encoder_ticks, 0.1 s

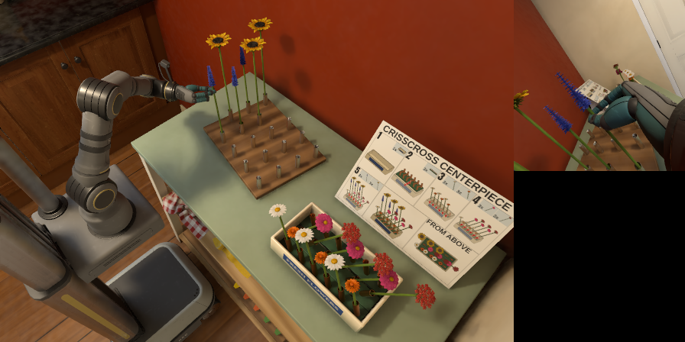R joints -10 26 27 109 84 -98 32, 524 48 245, 92 -36 -13, -34 -93 13, 0, tips 13 31 104, 14 46 105, 5 36 58. Torso joints 541. Base. Camera 44 -695 1017, 39 43 -81, 74 -68 -1
1935,2344,2353,3285,3007,930,2408,0,13,31,104,14,46,105,5,36,58,541,0,0,2048

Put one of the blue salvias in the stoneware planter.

1936,2297,2359,3254,3019,932,2336,0,13,34,103,14,43,104,5,36,57,541,0,0,2048
